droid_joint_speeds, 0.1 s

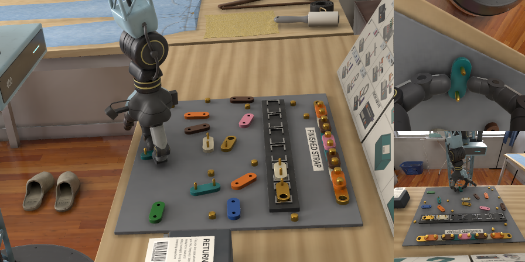R joints 23 39 19 138 -42 11 -80, 467 -18 776, -4 9 -100, -41 91 10, 21, tips 0 -24 158, 30 124 157, 0 20 160, -30 124 157. Torso joints 496. Camera 714 -1305 1512, -10 88 -47, 99 6 -9

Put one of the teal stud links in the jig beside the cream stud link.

[0.03, -0.02, 0.03, 0.01, 0.01, 0.02, -0.01, 0.96, 0.000, 0.000, 0.000, 0.000, -0.019, 0.018, 0.000, 0.000, 0.000, 0.000, -0.020, 0.015, 0.000]
